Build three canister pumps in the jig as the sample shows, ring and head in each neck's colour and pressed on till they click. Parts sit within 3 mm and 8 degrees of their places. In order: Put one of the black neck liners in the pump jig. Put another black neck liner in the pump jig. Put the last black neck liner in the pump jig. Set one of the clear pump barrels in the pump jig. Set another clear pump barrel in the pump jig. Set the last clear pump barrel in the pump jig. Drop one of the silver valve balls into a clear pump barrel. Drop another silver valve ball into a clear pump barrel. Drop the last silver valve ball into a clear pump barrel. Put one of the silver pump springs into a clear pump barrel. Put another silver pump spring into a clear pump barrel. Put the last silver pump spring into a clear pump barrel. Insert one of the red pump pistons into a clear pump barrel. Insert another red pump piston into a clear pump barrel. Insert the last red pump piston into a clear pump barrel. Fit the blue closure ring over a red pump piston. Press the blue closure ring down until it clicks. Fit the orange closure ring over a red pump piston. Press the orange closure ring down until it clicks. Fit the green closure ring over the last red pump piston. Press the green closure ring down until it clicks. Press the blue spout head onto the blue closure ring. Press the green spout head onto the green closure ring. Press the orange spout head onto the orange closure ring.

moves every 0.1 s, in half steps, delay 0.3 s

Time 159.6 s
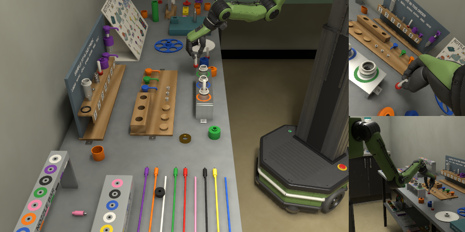C538 R519683597499600500400499494004t515536624i524555626m507554626r490542557e603649640

R513478396500462500500
R514494393500460500500
R513502391500462500500
R513500391500464500500
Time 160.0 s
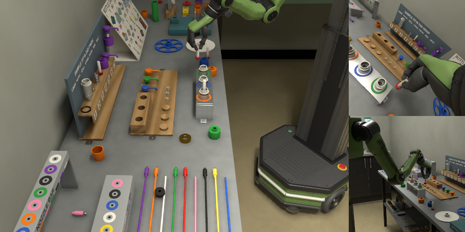C538 R521666584500600500402500482003t516537624i524555625m506554625r490543556e599647627

R512502405498470501500
R509502428498476501500t500511496i498494498m500494497
R506500460r500501499
R502498486
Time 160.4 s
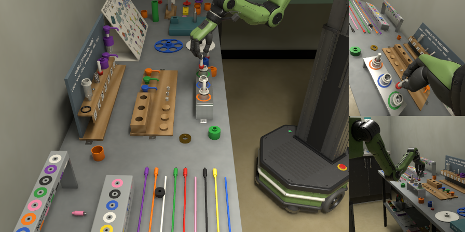C538 R524665560500600500412500453003t516537624i524555625m506554625r490543556e599645610

hold
R502500499500500500500
Rt499508498i499496499m500495498
R500502500
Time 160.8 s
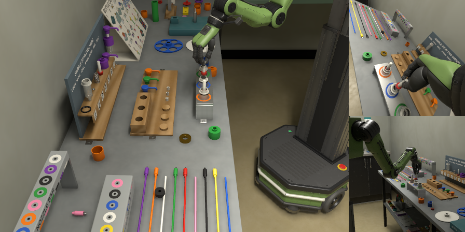C538 R525665550500600500417500444003t516537624i524555626m506554625r490543556e600643604

R500510500497500503500r500499501
R501518502496500506500
R501522502
R501522502
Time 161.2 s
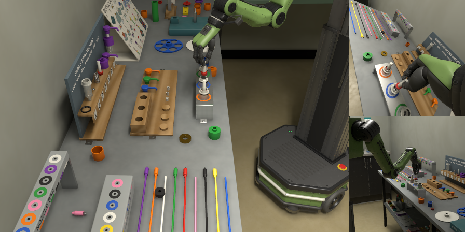C538 R525665550500600500417500444003t515537624i524555626m506554626r490544555e600643604

R500524500
R500524500t500509497i499495498
R500522500
R500520500t500510497
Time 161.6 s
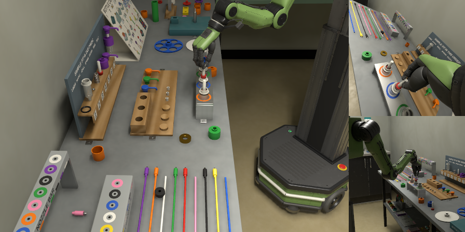C538 R525669550497600498417497444003t515536625i524555626m507554626r490543556e602645605

R501520502t500511496m499494497r500501499
Rt500512496i499495498
hold
hold
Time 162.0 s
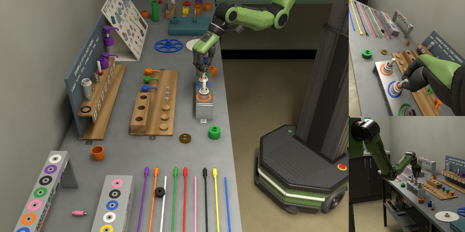C538 R525672550496600498417496444003t515536625i524555625m507554626r490543556e603645606

hold
hold
hold
Rt500508497i499496498m500496498
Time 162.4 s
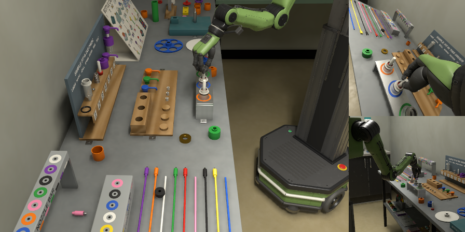C538 R525674550497600498417496444002t515537624i524555625m506554625r490544555e603645606

R500504500t500503499i500499499m500499499
Rt500499500i500501500m500501500
Rt500498500i500502500m500502500
Rt500497500i500503500m500503500
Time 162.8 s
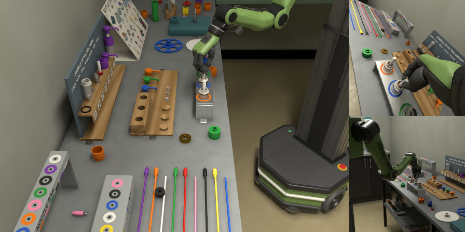C538 R525674550497600498417496444002t515537624i524555625m506554625r490544555e603645606

Rt500496500i500504500m500505500
Rt500495500i500507500m500508500r500498504
Rt500497500i499505500r500499505
Rr500499505
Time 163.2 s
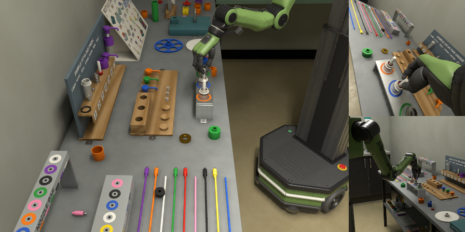C538 R525674550497600498417497444007t515534624i525557625m506556625r490544555e603645606

Rr500499506
hold
Rr500499504
R500496500r500499502
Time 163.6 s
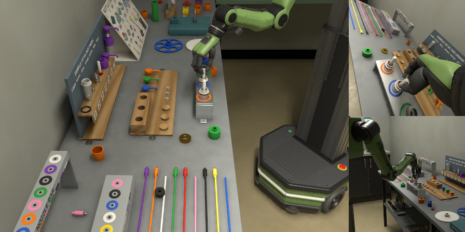C538 R525674550497600498417497444018t515530624i524563625m506563625r490542560e603645606

R500482500
R500470500
R500474500
hold
